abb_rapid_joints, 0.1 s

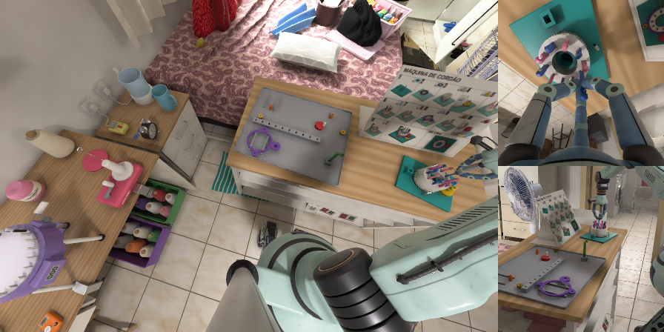R joints 47 51 61 6 60 17, 431 -486 121, 2 -3 -100, 39 -92 4, 2, tips 0 -8 146, 9 5 146, -8 5 147. Torso joints 280. Base. Camera 26 225 704, 35 10 -93, 26 -96 0
MoveAbsJ [47.3,51.4,61.3,5.9,60.2,17.3], vmax, fine, tool0;
g_MoveTo 2.1;
Set_thumb [0.0,-7.7,146.1];
Set_index [8.9,4.6,146.4];
Set_middle [-8.1,4.9,146.7];
Set_torso [280.0];
Set_base [0.0,0.0,0.0];

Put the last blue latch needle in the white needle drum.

MoveAbsJ [47.3,51.6,61.4,5.9,59.9,17.3], vmax, fine, tool0;
g_MoveTo 0.0;
Set_thumb [0.0,-4.5,144.6];
Set_index [2.9,2.4,143.4];
Set_middle [-1.2,2.7,143.6];
Set_base [0.0,0.1,0.0];
